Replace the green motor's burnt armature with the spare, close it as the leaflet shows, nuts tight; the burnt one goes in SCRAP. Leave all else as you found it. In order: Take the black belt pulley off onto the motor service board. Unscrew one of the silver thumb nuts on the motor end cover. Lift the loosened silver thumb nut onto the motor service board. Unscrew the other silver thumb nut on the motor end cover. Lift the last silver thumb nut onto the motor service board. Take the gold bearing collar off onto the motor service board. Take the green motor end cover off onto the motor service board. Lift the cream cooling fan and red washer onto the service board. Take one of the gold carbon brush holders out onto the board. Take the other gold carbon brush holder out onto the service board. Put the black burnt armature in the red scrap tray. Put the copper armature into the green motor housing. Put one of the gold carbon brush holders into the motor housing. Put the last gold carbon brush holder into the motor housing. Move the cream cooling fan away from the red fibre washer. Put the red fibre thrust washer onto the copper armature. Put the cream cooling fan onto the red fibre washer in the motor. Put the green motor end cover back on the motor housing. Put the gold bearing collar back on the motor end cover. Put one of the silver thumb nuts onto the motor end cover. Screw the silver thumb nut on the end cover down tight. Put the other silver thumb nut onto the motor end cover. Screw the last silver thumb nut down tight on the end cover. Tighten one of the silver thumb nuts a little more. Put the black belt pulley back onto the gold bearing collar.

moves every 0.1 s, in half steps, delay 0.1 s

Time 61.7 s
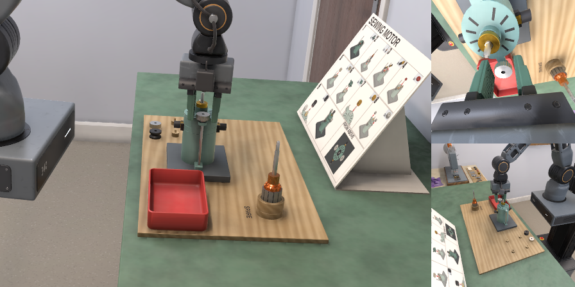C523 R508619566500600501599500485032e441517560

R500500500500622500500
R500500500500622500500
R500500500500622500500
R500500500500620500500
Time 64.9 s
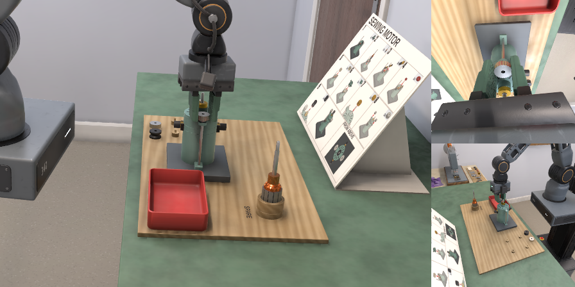C523 R508619566500600501405500468024e441517560

R500500500500378500500
R500500500500378500500
R500500500500378500500
R500500500500378500500
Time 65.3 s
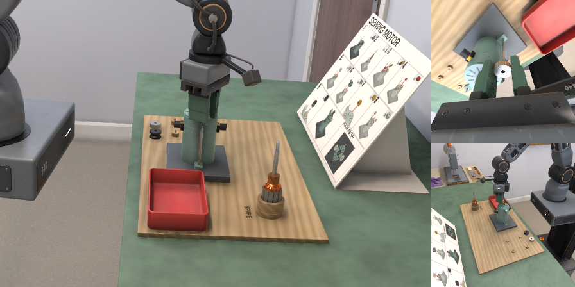C523 R508619565500600501466501406024e441517560

R500500500500378500500
R501500502500380500500
R501500502500378500500
R501500502500378500500
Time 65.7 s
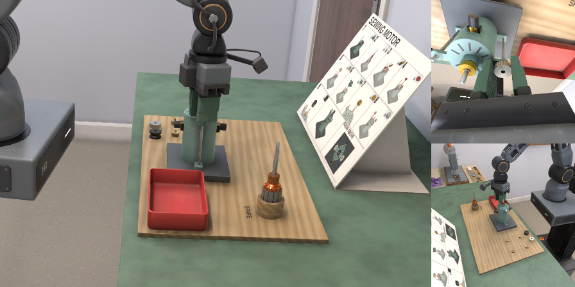C523 R508619565499600501552501414024e441517560

R501500502500378500500
R501500502500380500500
R501500502500380500500
R501500502500378500500
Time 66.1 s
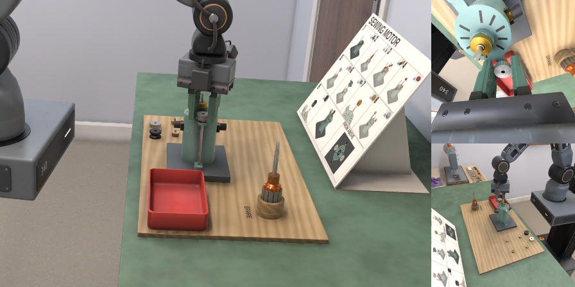C523 R508619565499600500600501498024e441517560

R500500500500378500500
R500500500500380500500
R500500500500380500500
R498500501500388500510
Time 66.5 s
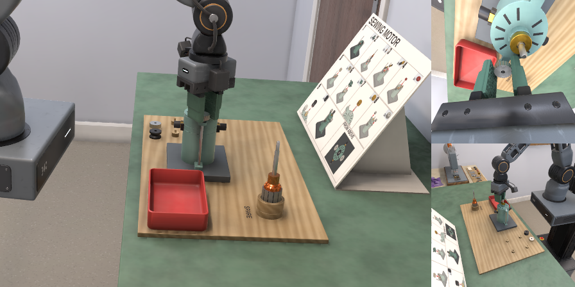C523 R508619565500600500572500569024e441517560

R498500501500428500508
R498500501500480500500
R500500500500542500500
R502500499500590500500
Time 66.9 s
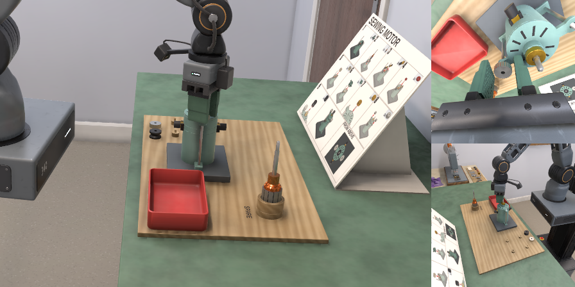C523 R508619566500600500541500591032e441517560

R500500500500612500500
R500500500500616500500
R500500500500616500500
R500500500500616500500
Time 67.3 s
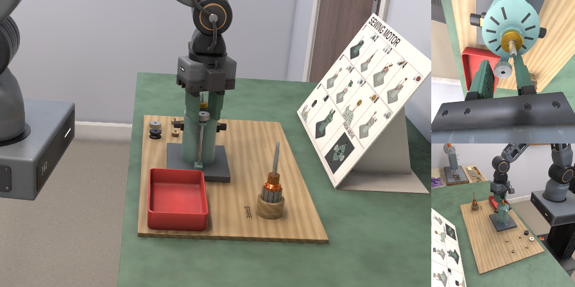C523 R508619566500600500594500533032e441517560

R500500500500614500500
R500500500500616500500
R500500500500616500500
R500500500500616500500
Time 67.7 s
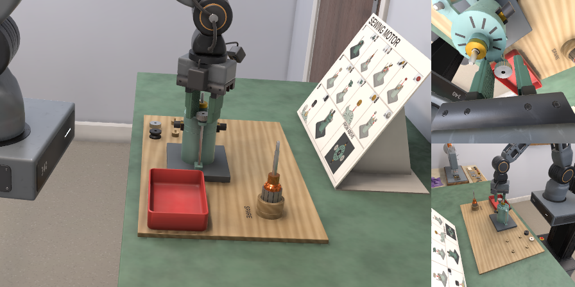C523 R508619566500600500587501450032e441517560

R500500500500614500500
R500500500500616500500
R500500500500616500500
R500500500500614500500
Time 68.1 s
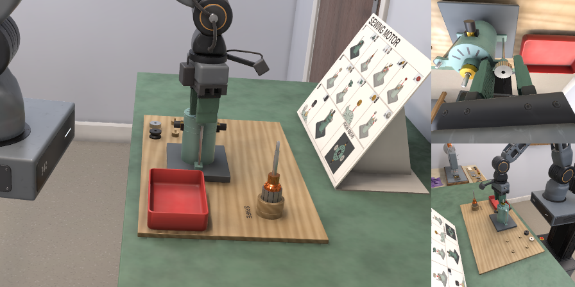C523 R508619566500600500520500402032e441517560

R500500500500614500500
R500498500500614500500
R500498500500614500500
R500500500500616500500
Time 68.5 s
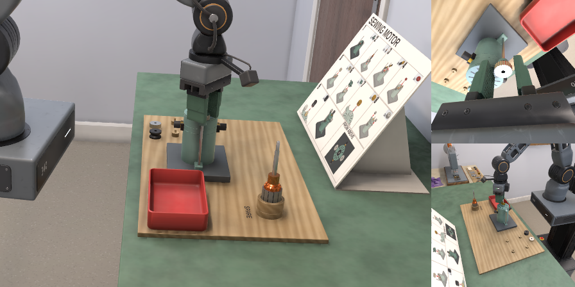C523 R508619566499600500440500420032e441517560

R500500500500616500500
R500500500500616500500
R500500500500614500500
R500500500500614500500
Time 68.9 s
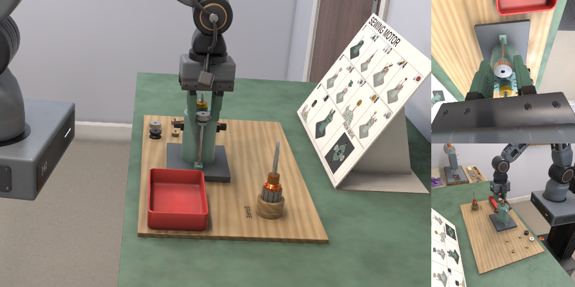C523 R508619566499600501400499504032e441517560

R500500500499614498500
R500500500499608498487
R500500500500570500500
R500500500500520500500
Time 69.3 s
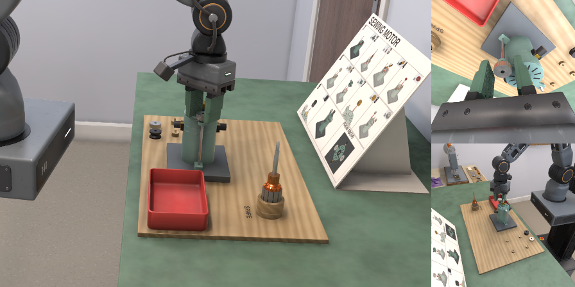C523 R508619566500600500425500566032e441517560

R500500500500456500500
R500500500500410500500
R500500500500388500500
R500498500500384500500
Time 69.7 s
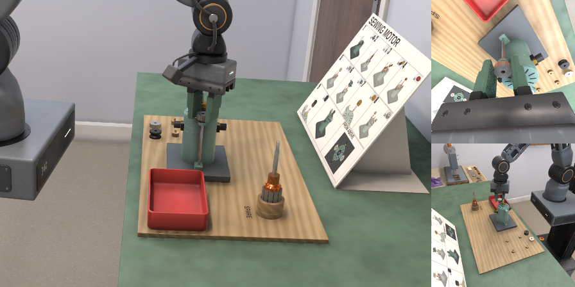C523 R508619566500600500402500522025e441517560

R500498500500386500500
R500498500500386500500
R500498500500384500500
R500498500500384500500
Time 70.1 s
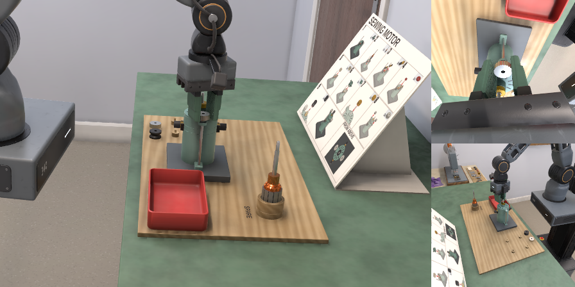C523 R508619566500600501413500451025e441517560

R500498500500384500500
R500498500500386500500
R500498500500384500500
R500498500500384500500
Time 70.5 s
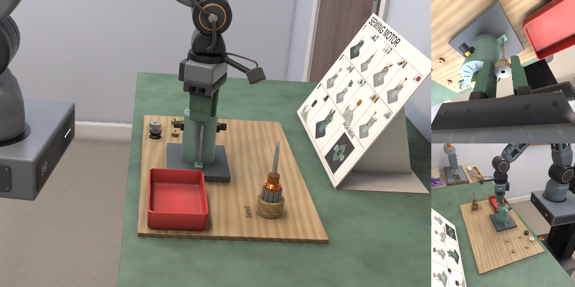C523 R508619565500600501480501402025e441517560

R501498502500384500500
R501498502500384500500
R501498502500386500500
R501498502500386500500
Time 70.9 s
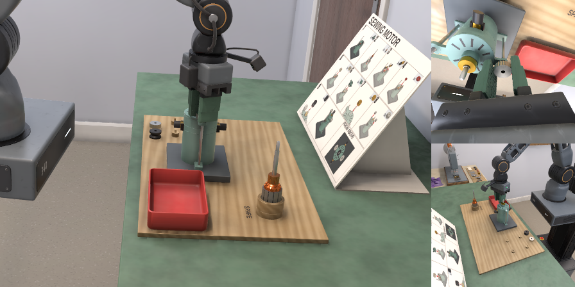C523 R508619565500600501561501421025e441517560

R501496502500384500500
R501496502500384500500
R501496502500384500500
R501496502500386500500
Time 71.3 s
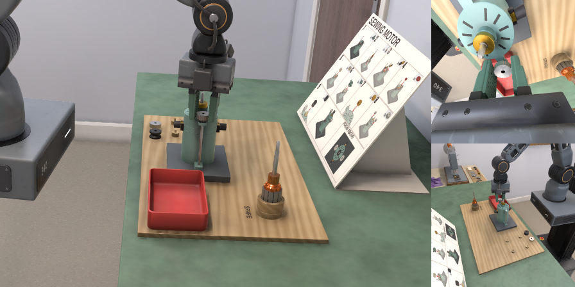C523 R508619565499600500600501494025e441517560

R498496501500386500500
R500500500502384499500
R500500500500384500500
R500500500500394500500
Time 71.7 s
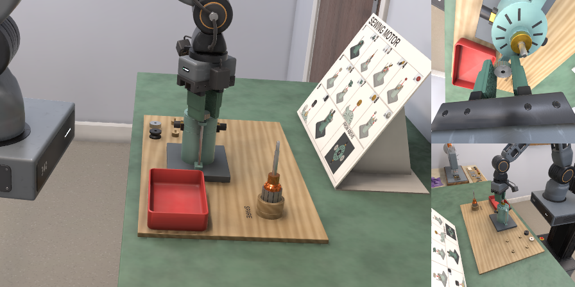C523 R508618566500600501570500571025e441517560

R500500500500432500500
hold
R500500500500496500500
hold
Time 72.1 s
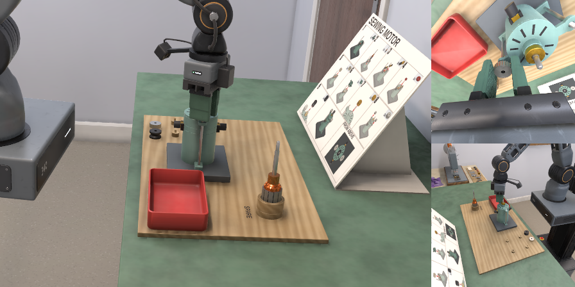C523 R508618566500600500536500593025e441517560

hold
R498480501
R498458504500506500500
R493438518500530500500
R485434537500558500500
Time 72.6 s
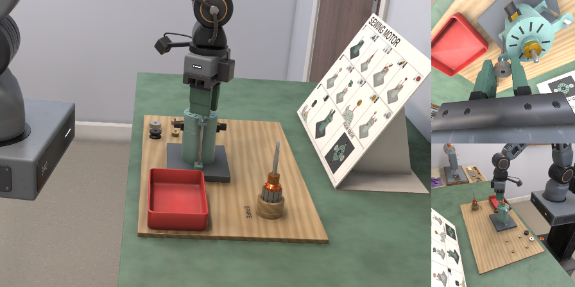C523 R508614566500600500538500593025e438516560

R474452568500580500500
R465480592500588500500
R462504602501590502500
R461520603501592502500
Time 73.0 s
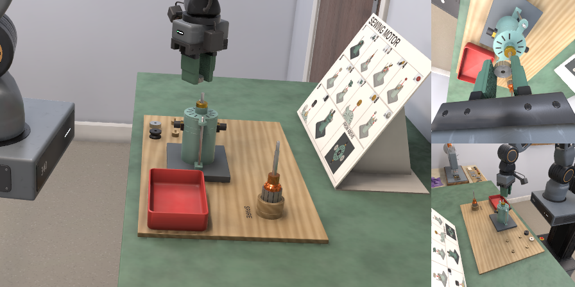C523 R503604579500600500579500561025e430513562

R461532600500594500500
R463538599502594499500
R463544596503592500500
R465550595503592500500
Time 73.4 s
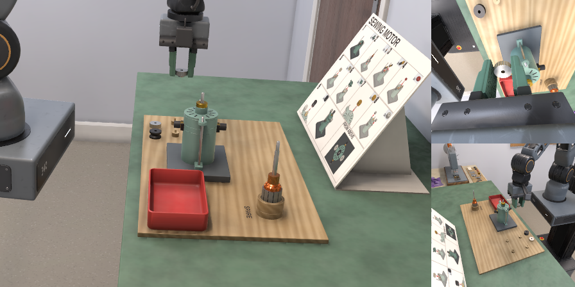C523 R493611603500600500599500488025e432515570

R467558591501592502500
R467564588500592500500
R471570583502592499500
R471578578502592499500
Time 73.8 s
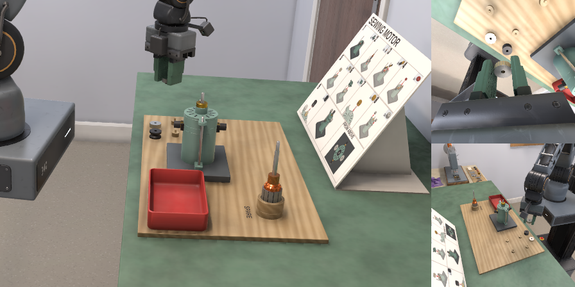C523 R487621620499600499576500435025e436518579

R476588561503590500500
R484592545503584500500
R491576525502556499500
R497554510500526500500
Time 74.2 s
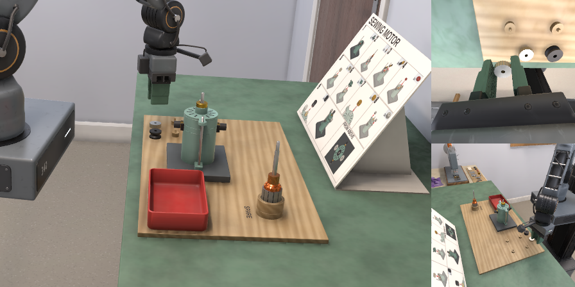C523 R482639633499600500520500402025e443527592

R500536500
R502524499
hold
hold
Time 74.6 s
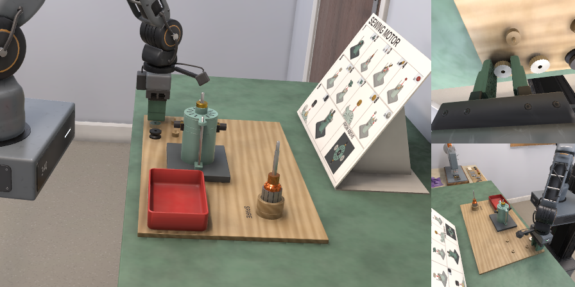C523 R481648635499600500509500400025e446531596

R500502500500500500511
hold
hold
hold
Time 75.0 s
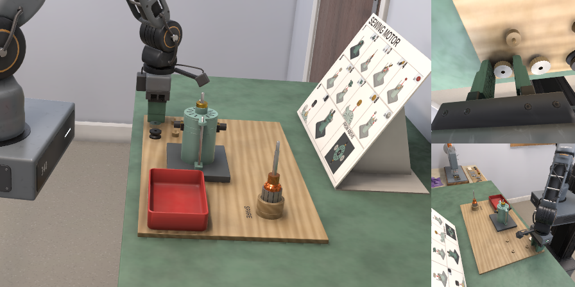C523 R481648635499600500509500400034e446531596

R500496497
R500482497
R500464497
R504438489
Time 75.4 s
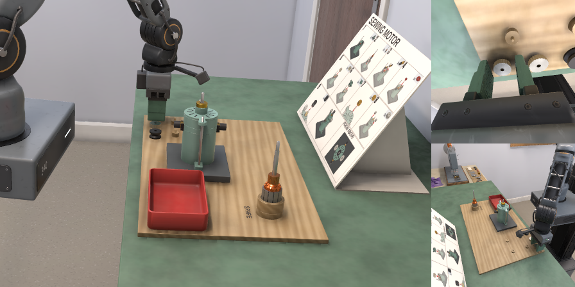C523 R481646634499600500509500400036e446531595

R510420477500500500497
R517412459
R523420447
R528428435
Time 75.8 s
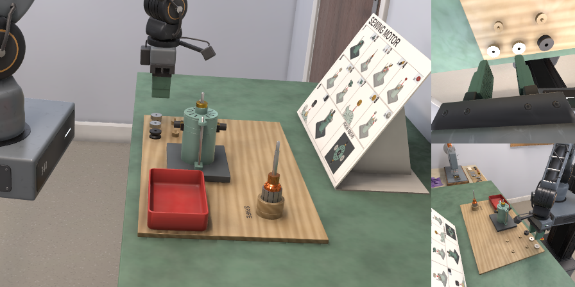C523 R484629628500600501509501400036e440523586

R532434427
R535440420
R535448418
R538456415
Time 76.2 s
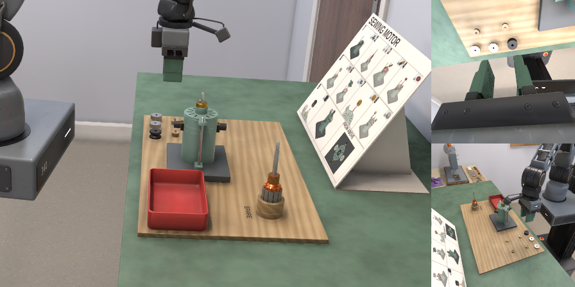C523 R491615613499600501509501400033e434517575

R539460412
R540466411
R540472408
R540482408
